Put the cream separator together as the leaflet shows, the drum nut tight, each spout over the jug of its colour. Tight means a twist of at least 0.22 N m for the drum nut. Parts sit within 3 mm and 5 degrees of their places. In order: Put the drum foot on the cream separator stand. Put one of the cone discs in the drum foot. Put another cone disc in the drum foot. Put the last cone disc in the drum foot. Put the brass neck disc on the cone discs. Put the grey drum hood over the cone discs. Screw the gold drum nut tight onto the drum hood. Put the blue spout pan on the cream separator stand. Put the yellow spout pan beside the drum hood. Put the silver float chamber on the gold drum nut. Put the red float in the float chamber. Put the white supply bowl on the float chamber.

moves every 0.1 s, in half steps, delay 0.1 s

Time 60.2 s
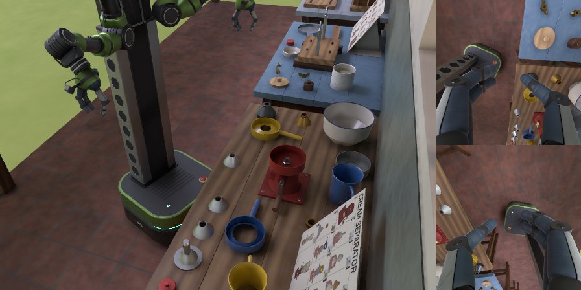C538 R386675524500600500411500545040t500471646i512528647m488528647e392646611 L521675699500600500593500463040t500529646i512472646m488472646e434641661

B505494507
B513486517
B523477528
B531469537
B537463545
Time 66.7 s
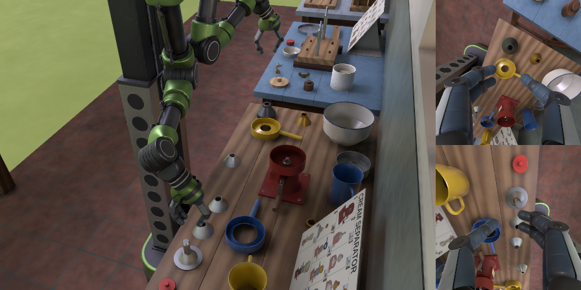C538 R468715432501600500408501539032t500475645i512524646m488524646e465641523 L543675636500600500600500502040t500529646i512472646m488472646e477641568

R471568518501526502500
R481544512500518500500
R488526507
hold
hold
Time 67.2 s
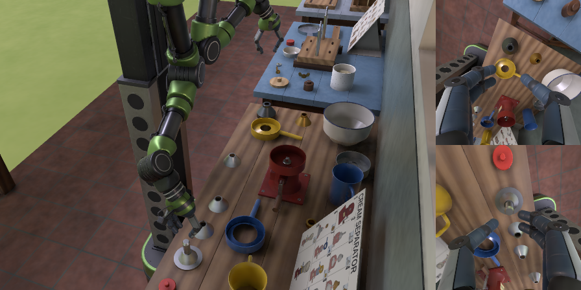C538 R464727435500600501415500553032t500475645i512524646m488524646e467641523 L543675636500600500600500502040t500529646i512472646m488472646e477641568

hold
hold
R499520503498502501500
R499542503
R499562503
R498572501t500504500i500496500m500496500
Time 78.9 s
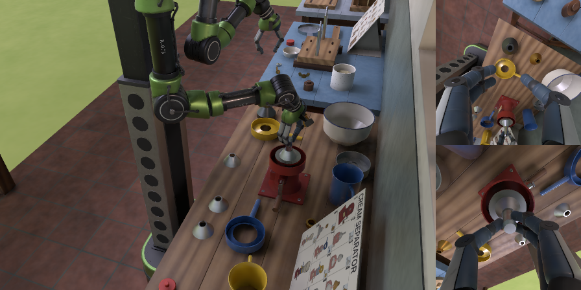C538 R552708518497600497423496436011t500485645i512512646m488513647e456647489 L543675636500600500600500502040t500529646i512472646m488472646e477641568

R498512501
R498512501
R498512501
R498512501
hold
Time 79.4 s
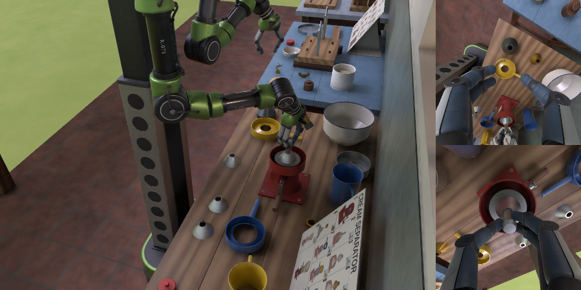C538 R552711518497600497423496436011t500485645i512512646m488513647e456647489 L543675636500600500600500502040t500529646i512472646m488472646e477641568

R498504501
hold
R498496501
hold
hold
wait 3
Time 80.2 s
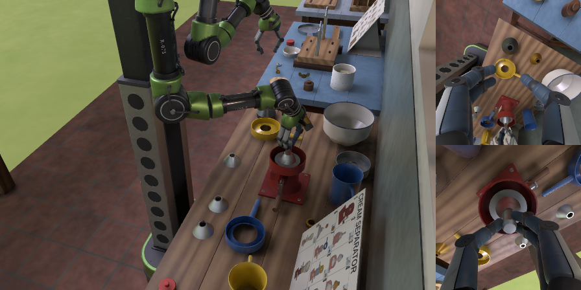C538 R552712518497600497423496436013t500484645i512513647m488514647e456647489 L543675636500600500600500502040t500529646i512472646m488472646e477641568

R498500501t500511496i500490496m500489495
Rt500502499i500498499m500498499
Rt500499500i500501500m500501500
Rt500498500i500502500m500502500
Rt500497500i500503500m500503500
Rt500494500i500508500m500507500
Rt500492500i500510499m500510499
Rt500495500i500509499m500508499
Ri500504500m500504500
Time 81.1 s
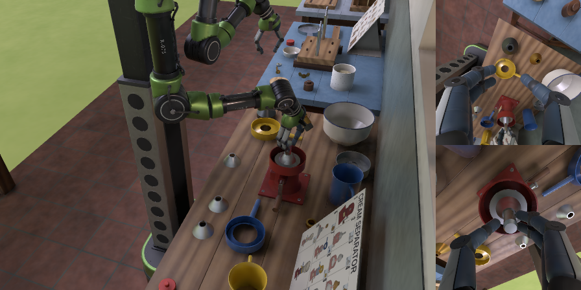C538 R552712518497600497423496436031t500476645i512524646m488524646e456647489 L543675636500600500600500502040t500529646i512472646m488472646e477641568

Rm500500501
R497498499t500499500m500499500
Ri500499500m500499500
R496500500
R496500500
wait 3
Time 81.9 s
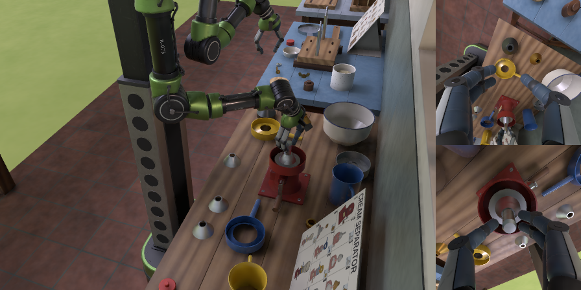C538 R552712518497600497423496436032t500475645i512524646m488524647e456647489 L543675636500600500600500502040t500529646i512472646m488472646e477641568

R500476500
R497452497500498500500
R489438483500488500500
R474438463500476500500t500499500i500501500m500501500
R458458433500460500500
R442480405500448500500
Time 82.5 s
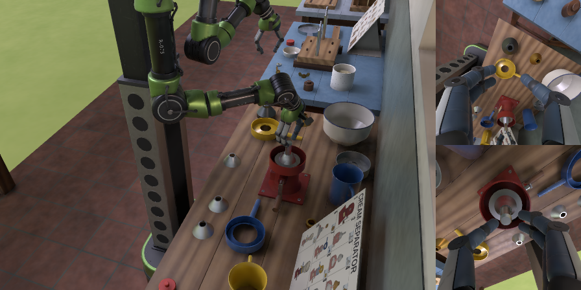C538 R550703515497600497429496430033t500474645i512525646m488524647e453647489 L543675636500600500600500502040t500529646i512472646m488472646e477641568

R433504389502442499500
R430522382502442499500
R431538383502446499500
R430550386502452499500
R429562391500458500500
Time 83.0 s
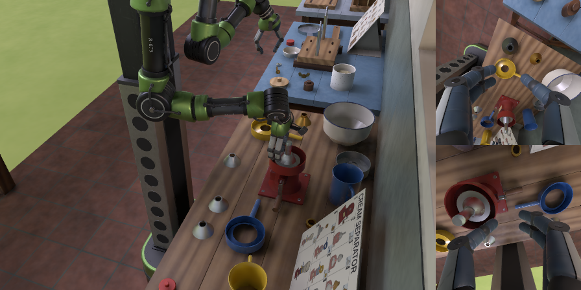C538 R537705492499600497459497409034t500474645i512525647m488525647e445646493 L543675636500600500600500502040t500529646i512472646m488472646e477641568

R427568396501466502500
R425576401501472502500
R421580407501478502500
R415582414
R409582420
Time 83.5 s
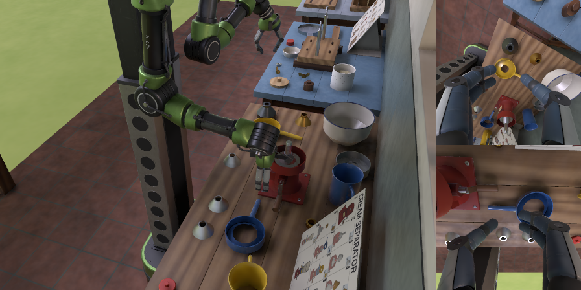C538 R523719472500600499480499402034t500474645i512525647m488525647e446646498 L543675636500600500600500502040t500529646i512472646m488472646e477641568

R400582430498502501500
R392580441498508501500
R381572451499518503500
R373564463499526503500
R365552477501536502500
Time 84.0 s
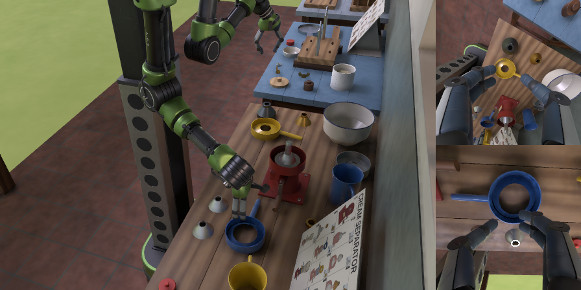C538 R503735459501600500476500403034t500474645i512525647m488525647e448645504 L543675636500600500600500502040t500529646i512472646m488472646e477641568

R362540489501544502500
R367524498499550503500
R380512508499552503500
R403502511499546503500
R431498511499536503500
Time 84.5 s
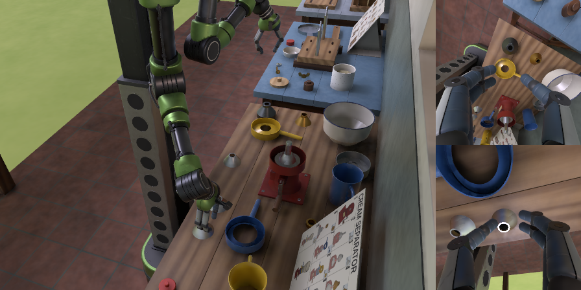C538 R478741457501600500448501415034t500474645i512525647m488525647e456643516 L542675636500600500600500502040t500529646i512472646m488472646e477641568

R454498510500526504500
R472498505500516504500
hold
hold
hold
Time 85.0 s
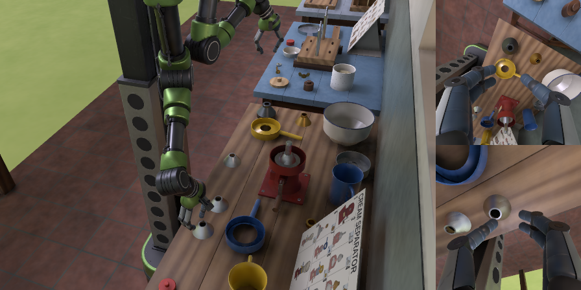C538 R470740458500600500436500423034t500474645i512525647m488525647e459642519 L543675636500600500600500502040t500529646i512472646m488472646e477641568

hold
hold
R503516507500502500500
R507532512
R510550513499502498500
R508558510
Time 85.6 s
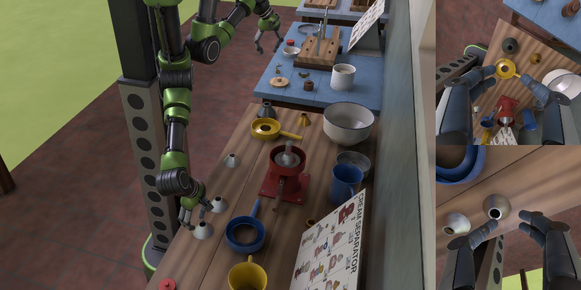C538 R470743459500600500435500424034t500474645i512525647m488525647e459642519 L543675636500600500600500502040t500529646i512472646m488472646e477641568

R502554504
R497544497
R492534490
R489528489t500503500i500496500m500496500
R493518492t500504500i500495500m500495500
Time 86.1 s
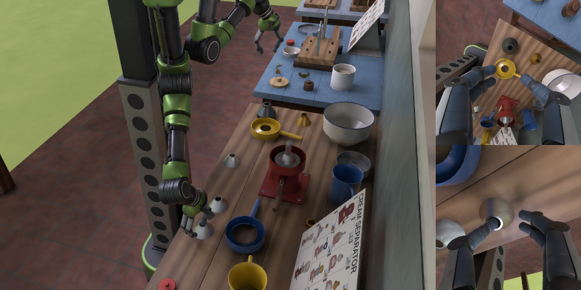C538 R471753459500600500435500424034t500474645i512525647m488525647e459644513 L543675636500600500600500502040t500529646i512472646m488472646e477641568

R497510499t500504500m500495500
R502504504t500504500i500495500m500495500
R504502505500498500500t500504500i500495500m500495500
R505500507t500504500i500495500m500495500
Rt500501500i500495500m500495500
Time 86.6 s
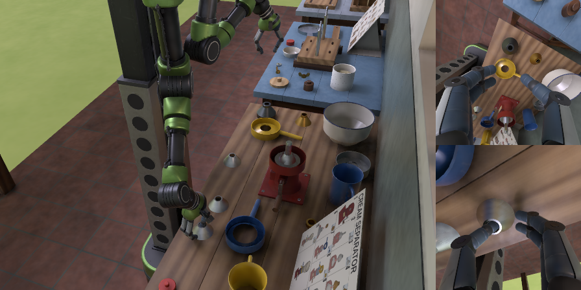C538 R470755459500600500435500424020t500480645i512518647m488517647e459644512 L543675636500600500600500502040t500529646i512472646m488472646e477641568

R502500506t500498500i500495500m500495500
R504500505i500495500m500495500
R504500505500498500500i500495500m500495500
R502500504i500495500m500495500
Ri500495500m500495500
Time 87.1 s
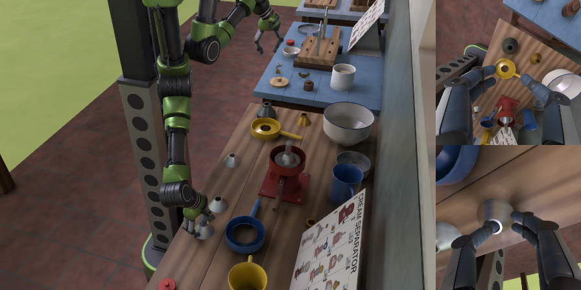C538 R471755460500600500436500423014t500479645i512511647m488510647e459644513 L543675636500600500600500502040t500529646i512472646m488472646e477641568

Rt500499501i500495500m500495500
Ri500499499m500499499
Rt500505499i500497498m500497498
Rt500510497i500494497m500494497
Rt500514495i500491496m500491496
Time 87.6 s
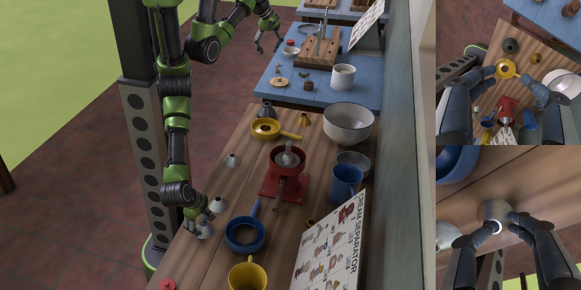C538 R471755460500600500436500423008t500481645i512506645m488505645e459644513 L543675636500600500600500502040t500529646i512472646m488472646e477641568

Ri500493497
Ri500493497
hold
Rm500492497
hold
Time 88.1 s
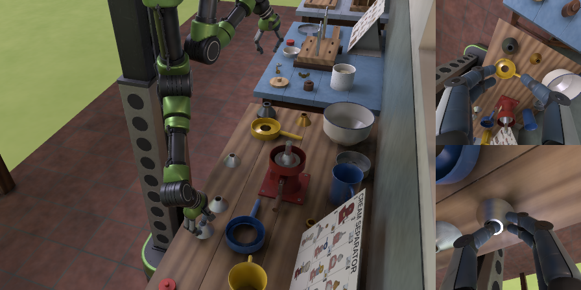C538 R471755460500600500436500423003t500484644i512504645m488504645e459644513 L543675636500600500600500502040t500529646i512472646m488472646e477641568

R503502501
hold
hold
hold
R500480500500500500500
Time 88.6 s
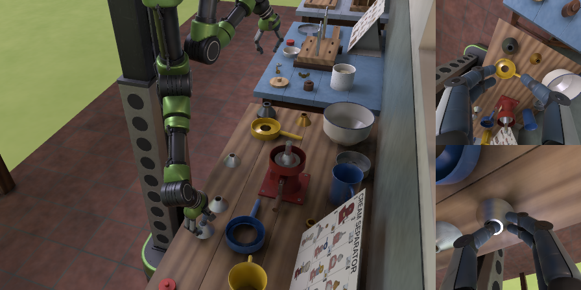C538 R471755460500600500436500423003t500484644i512504645m488504645e459644513 L542675636500600500600500502040t500529646i512472646m488472646e477641568

R504456498500498500500
R523430488500488500500
R547418477498478501500
R578418468498466501500
R600422466498460501500
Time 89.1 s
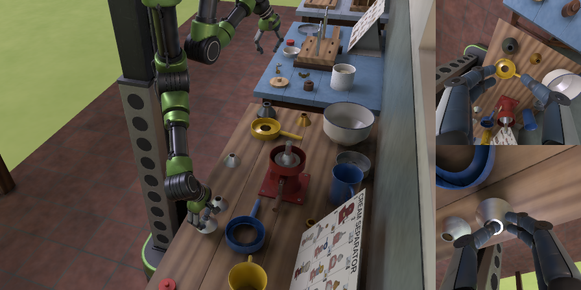C538 R477743457499600499444499417003t500484644i512503645m488503645e454643516 L543675636500600500600500502040t500529646i512472646m488472646e477641568

R618428471500458500500
R627432483500460500500
R629432499499464498500
R628428517499468498500
R623426536501470497500
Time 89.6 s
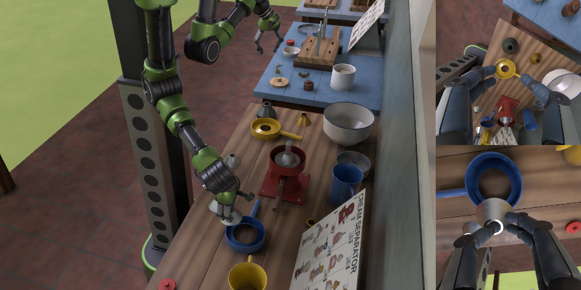C538 R502729454499600498468497405003t500484644i512503645m488503645e448645505 L543675636500600500600500502040t500529646i512472646m488472646e477641568

R614424553501474497500
R604424570499478498500
R592424583500482500500
R582424596
R573426606502492499500
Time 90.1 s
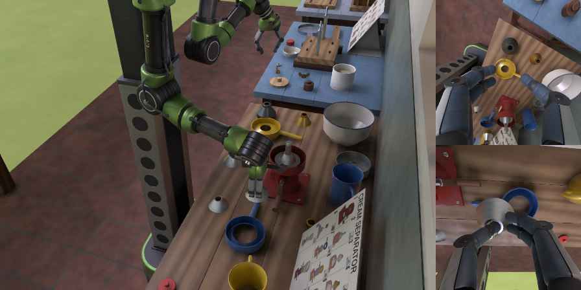C538 R522714468499600496482496402003t500484644i512503645m488503645e447646497 L543675636500600500600500502040t500529646i512472646m488472646e477641568

R566430614
R561434618501502497500
R560438620499508498500
R559442623500512500500
R562450626502516499500
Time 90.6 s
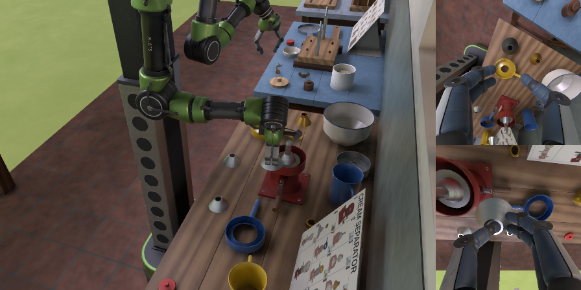C538 R535701491499600495481495402003t500484644i512503645m488503645e448646492 L543675636500600500600500502040t500529646i512472646m488472646e477641568

R565458623502522499500
R570480608502528499500
R569502589502530499500
R552522559501524497500
R530534531
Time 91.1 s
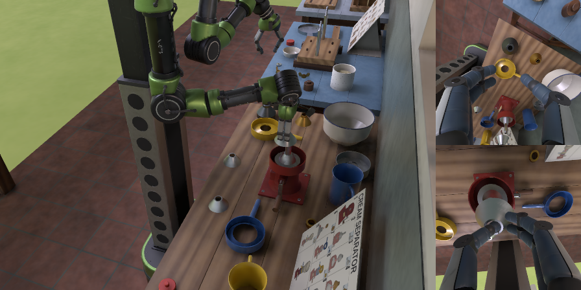C538 R548697511498600495466495406003t500484644i512503645m488503645e457647490 L543675636500600500600500502040t500529646i512472646m488472646e477641568

R511532511t500509497i500494498m500492496
R501524502
R498514501
hold
hold
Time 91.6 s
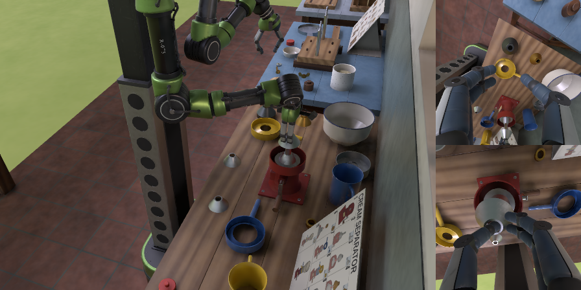C538 R549702513499600496463496407002t500483645i512503645m488502645e458647490 L543675636500600500600500502040t500529646i512472646m488472646e477641568

hold
hold
R499500498499500503500
R499502498498500505500
R499502498498500505500
R499502498498500505500m500494497
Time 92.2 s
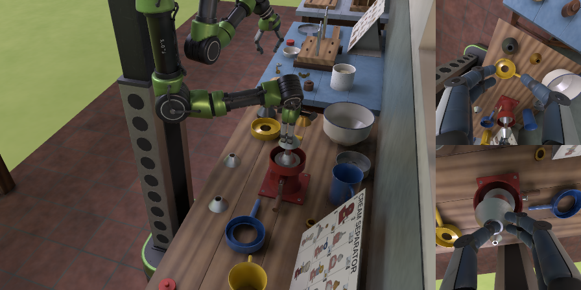C538 R549703512497600495463494407002t500483645i512502645m488502645e459647490 L543675636500600500600500502040t500529646i512472646m488472646e477641568

R499506498498500505500
R499508498498500505500t500507497i500496498m500496498
Rt500502499i500499499m500499499
Rt500499500i500501500m500501500
R498500501t500498500i500503500m500502500
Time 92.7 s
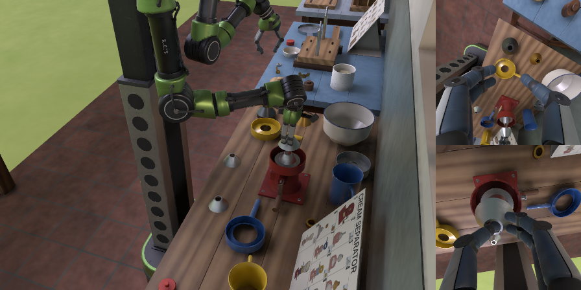C538 R550704512494600494463492407003t500482645i512503645m488502644e461647490 L543675636500600500600500502040t500529646i512472646m488472646e477641568

Rt500497500i500504500m500504500
Rt500496500i500505500m500505500
Rt500490500i500516501m500517501
Rt500493501i500516502m500516502
Rt500498501m500513502
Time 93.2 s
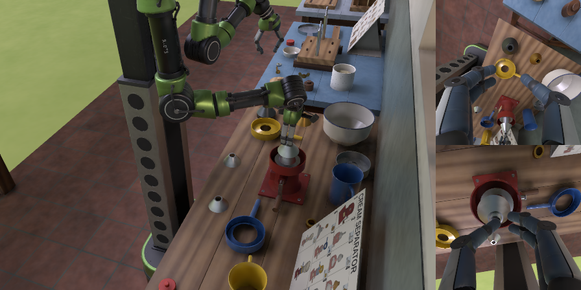C538 R550704512494600494463492407021t500474645i512513645m488513645e461647490 L543675636500600500600500502040t500529646i512472646m488472646e477641568

Rt500503500i500507501m500507501
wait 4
R497498499
hold
hold
R498498501
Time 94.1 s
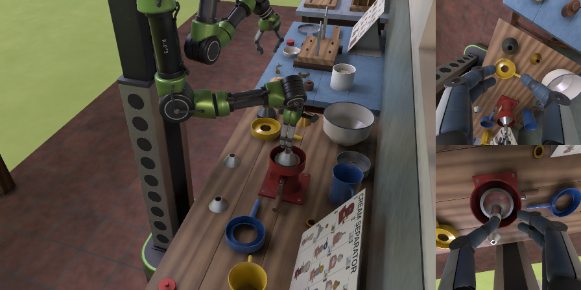C538 R550704512494600494463492407030t500476645i512523647m488523646e461647490 L543675636500600500600500502040t500529646i512472646m488472646e477641568

hold
R498496501
hold
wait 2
R484492509500498500500
R467490520500492500500t500498500i500502500m500502500
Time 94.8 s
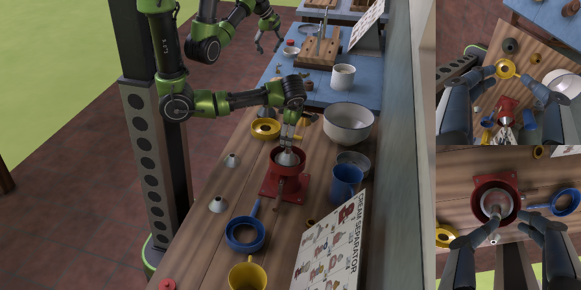C538 R549703512494600494463492407030t500476645i512523647m488523646e460647490 L543675636500600500600500502040t500529646i512472646m488472646e477641568

R438502538502484499500
R416522554503476497500i500502500
R401540564503472497500
R397552570505470496500
R397564570506470498500
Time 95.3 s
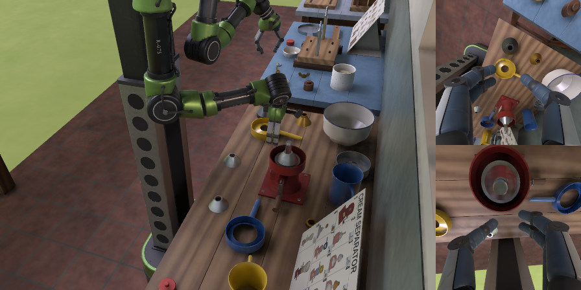C538 R534708523496600494477493403034t500474645i512525647m488525647e449646487 L543675636500600500600500502040t500529646i512472646m488472646e477641568

R401574570506470498500
R407584568506474498500
R413590568506478498500
R419596566506482498500
R422596562506484498500
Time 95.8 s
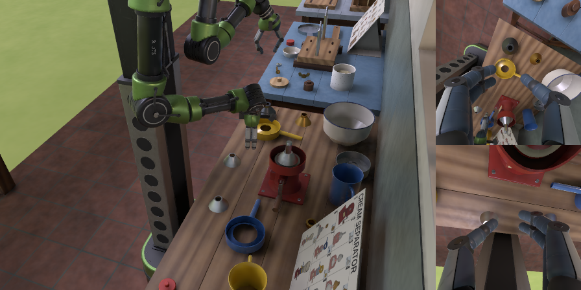C538 R516724537499600496495496400034t500474645i512525647m488525647e443645481 L543675636500600500600500502040t500529646i512472646m488472646e477641568

R428590555506488498500
R433578549506490500500
R446558537506492500500
R459540527
R473524518502496499500
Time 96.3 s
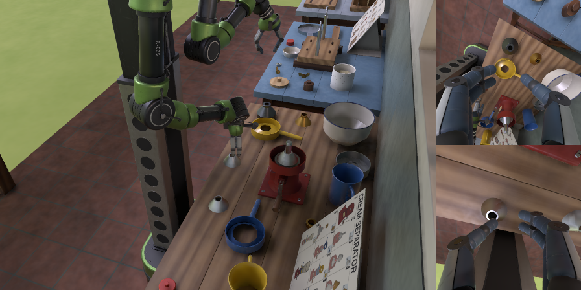C538 R504739546500600499502499400034t500474645i512525647m488525647e445645478 L543675636500600500600500502040t500529646i512472646m488472646e477641568

R483514511
hold
hold
hold
hold
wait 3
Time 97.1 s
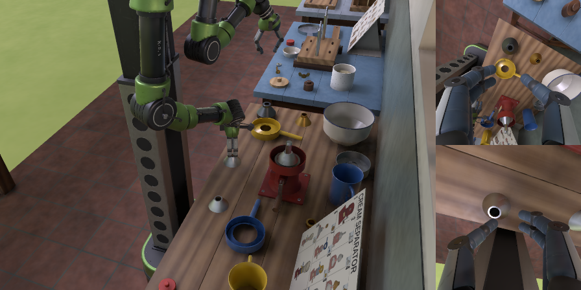C538 R502741547500600499503499400034t500474645i512525647m488525647e446645478 L543675636500600500600500502040t500529646i512472646m488472646e477641568

R499500498
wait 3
R500524511502500499500
R502546521
R502562516502498499500
R502564506
R501556491
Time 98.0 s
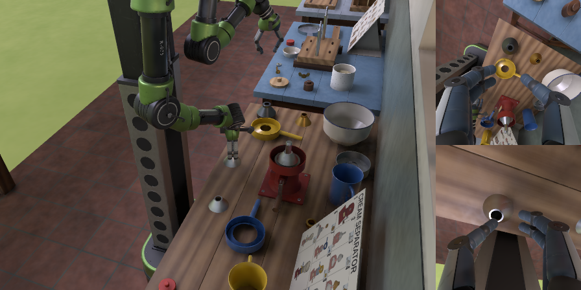C538 R502748549500600500504500400034t500474645i512525647m488525647e450646481 L543675636500600500600500502040t500529646i512472646m488472646e477641568

R501544487t500504500i500496500m500496500
R499528487t500505500i500495500m500495500
R500514496i500495500
R499506503t500505500i500495500m500495500
R500502506t500505500i500495500m500495500
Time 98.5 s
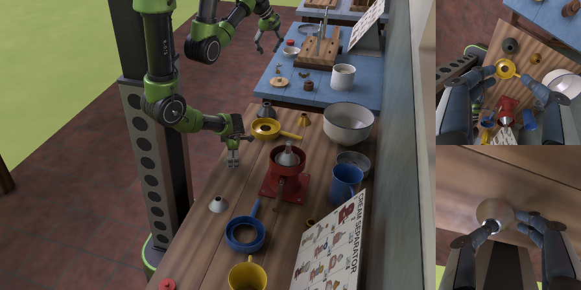C538 R502755548500600500504500400025t500478645i512520647m488520646e452647484 L543675636500600500600500502040t500529646i512472646m488472646e477641568

R499500507500498500500t500505500i500495500m500495500
R499500507t500498500i500495500m500495500
R499500507t500497500i500495500m500495500
Ri500495500m500495500
Ri500495500m500495500
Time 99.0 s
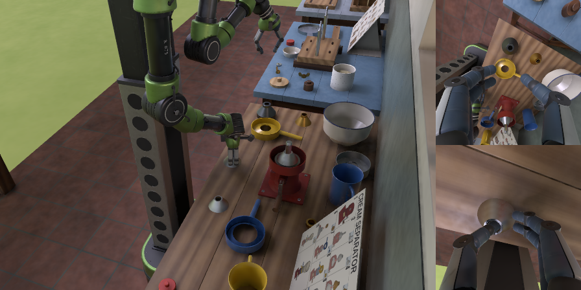C538 R502755549500600501505501400016t500480645i512513647m488513647e453647484 L543675636500600500600500502040t500529646i512472646m488472646e477641568

R499500503500498500500i500495500m500495500
Ri500495500m500495500
R498500501i500494500m500495500
Rt500502499i500499499m500499499
Rt500506498i500497498m500497498
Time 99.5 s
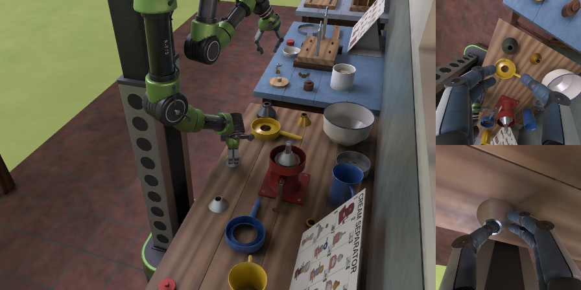C538 R502755549500600501506501400010t500480645i512506647m488506647e453647484 L543675636500600500600500502040t500529646i512472646m488472646e477641568

Rt500510497i500495497m500495497
Rt500511496i500493497m500493497
Ri500493497m500493497
Rt500510497i500492497m500492497
R498496501
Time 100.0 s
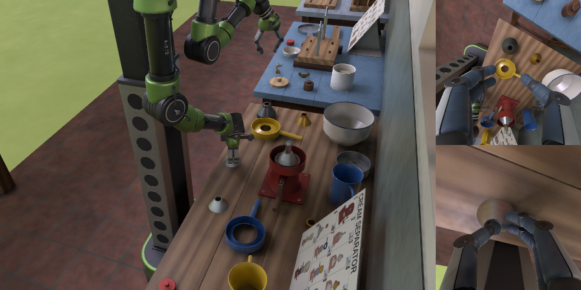C538 R502755549500600501506501400004t500484644i512505645m488505645e453647484 L543675636500600500600500502040t500529646i512472646m488472646e477641568

R500478500
R503458497
R520434485
R537418470498500501500
R556406458
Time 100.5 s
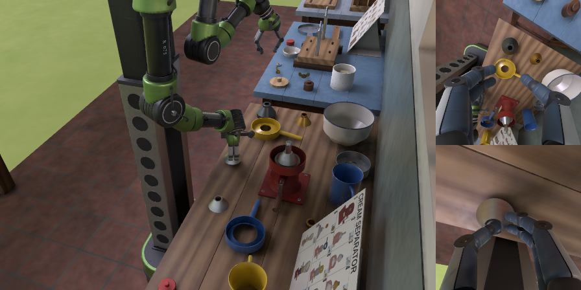C538 R504748548500600501506501400003t500484645i512503645m488504645e449646482 L543675636500600500600500502040t500529646i512472646m488472646e477641568

R566396449497500499500
R568390449496500500500
R566384449496498500500
R567382453496496500500
R567382453
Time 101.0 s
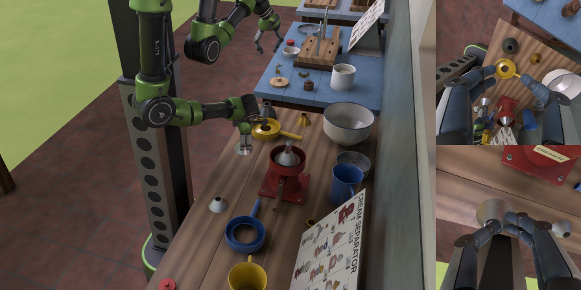C538 R516727539500600499506499400003t500484645i512503645m488504645e445646482 L543675636500600500600500502040t500529646i512472646m488472646e477641568

R570384450496496500500
R573388446
R580398442496500500500
R588408434496502500500
R595426425496506500500
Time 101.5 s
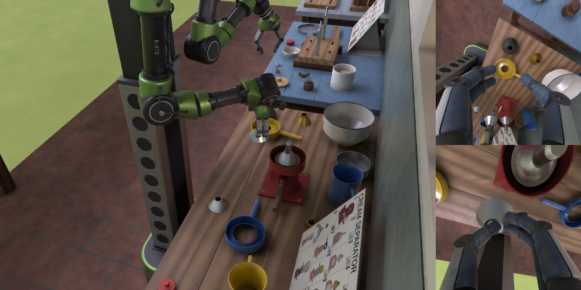C538 R531705529500600498508498400003t500484645i512503645m488504645e451647487 L543675636500600500600500502040t500529646i512472646m488472646e477641568

R599444421
R594472423496506502500
R582496432
R554516452497504499500
R528528473t500511495i500495497m500495497
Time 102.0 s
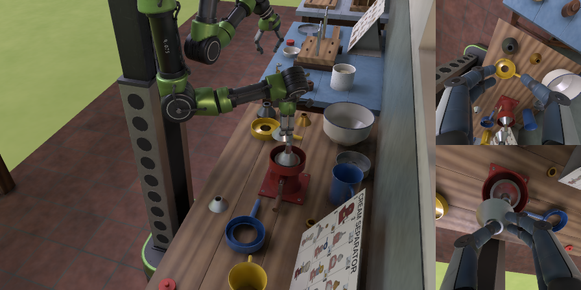C538 R550697514500600496504496400003t500484645i512503645m488504645e466647490 L543675636500600500600500502040t500529646i512472646m488472646e477641568

R509528490
R501520497
R497512499
hold
hold
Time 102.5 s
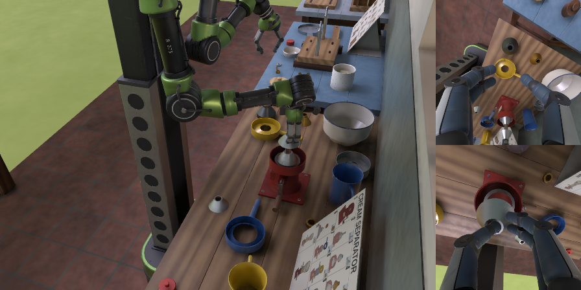C538 R552702512500600496503495400003t500484644i512504645m488504645e466647490 L543675636500600500600500502040t500529646i512472646m488472646e477641568

R498500501
hold
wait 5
R496502502
R496506500
R496510500498500501500
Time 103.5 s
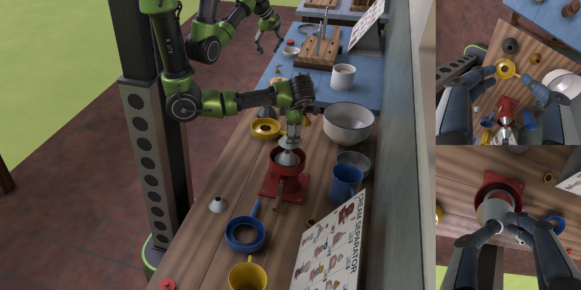C538 R552702512501600495503495400003t500484644i512504645m488504645e466647490 L543675636500600500600500502040t500529646i512472646m488472646e477641568

R497510499t500508497i500496499m500496499
R498508501t500503499i500499500m500499500
Rt500499500i500501500m500501500
Rt500498500i500502500m500502500
Rt500497500i500504500m500504500
